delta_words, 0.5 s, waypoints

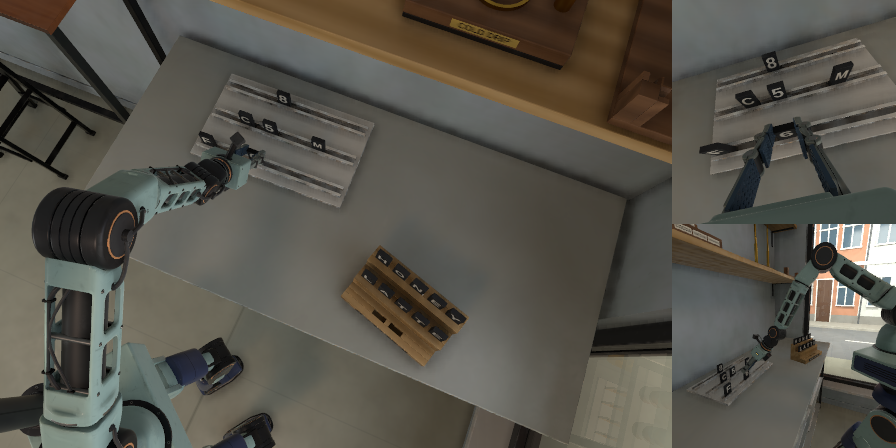R -205 1057 508, 23 76 60, 93 1 -36, 35. Base. Camera 1147, 1 96 29, 100 -1 0

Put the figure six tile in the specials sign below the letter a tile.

R right 93 up 35 near 152 cw 6 close 9 B500500500
